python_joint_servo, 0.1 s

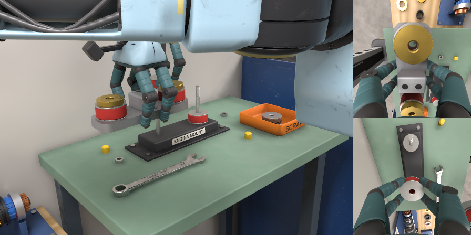R joints 105 3 -104 69 -72 84 69, 500 37 155, 0 -1 -100, -100 9 0, 26, tips 19 -21 130, 19 21 131, -19 22 131, -19 -22 131. L joints 95 59 -89 130 -85 92 71, 363 179 147, 0 0 -100, 100 0 0, 46, tips 18 31 130, 19 -32 131, -19 -32 131, -19 31 131. Torso joints 701. Base. Camera -119 495 346, 73 -59 -35, -64 -77 -4
right.servo_j([1.828, 0.051, -1.812, 1.212, -1.254, 1.459, 1.205])
right.gripper.move(0.026)
right.move_thumb(0.019, -0.021, 0.130)
right.move_index(0.019, 0.021, 0.131)
right.move_middle(-0.019, 0.022, 0.131)
right.move_ring(-0.019, -0.022, 0.131)
left.servo_j([1.654, 1.031, -1.551, 2.276, -1.487, 1.611, 1.245])
left.gripper.move(0.046)
left.move_thumb(0.018, 0.031, 0.130)
left.move_index(0.019, -0.032, 0.131)
left.move_middle(-0.019, -0.032, 0.131)
left.move_ring(-0.019, 0.031, 0.131)
torso.move(0.701)
base.move(0.000, 0.000, 0.000)

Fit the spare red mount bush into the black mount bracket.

right.servo_j([1.819, -0.002, -1.798, 1.184, -1.260, 1.457, 1.151])
right.gripper.move(0.011)
right.move_thumb(0.018, -0.010, 0.127)
right.move_index(0.019, 0.004, 0.124)
right.move_middle(-0.019, 0.002, 0.124)
right.move_ring(-0.019, -0.004, 0.124)
left.servo_j([1.657, 1.030, -1.547, 2.277, -1.482, 1.614, 1.247])
left.gripper.move(0.031)
left.move_thumb(0.018, -0.008, 0.115)
left.move_index(0.019, 0.025, 0.091)
left.move_middle(-0.019, 0.025, 0.091)
left.move_ring(-0.018, -0.024, 0.094)
